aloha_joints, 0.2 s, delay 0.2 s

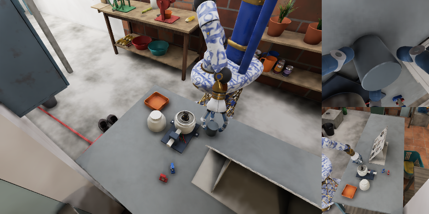R joints -6 33 51 119 -69 26 58, 398 376 46, 30 33 -90, 59 67 44, 63, tips 0 -39 146, 34 19 146, -34 20 146. Torso joints 468. Camera 809 649 716, -29 -58 -76, -86 50 -5
[-0.109, 0.575, 0.892, 2.073, -1.201, 0.453, 1.014, 0.44, 0.000, -0.039, 0.146, 0.034, 0.019, 0.146, -0.034, 0.020, 0.146, 0.468]

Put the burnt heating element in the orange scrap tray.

[-0.002, 0.519, 1.023, 2.057, -1.074, 0.523, 0.922, 0.45, 0.000, -0.040, 0.146, 0.034, 0.019, 0.146, -0.034, 0.020, 0.146, 0.468]
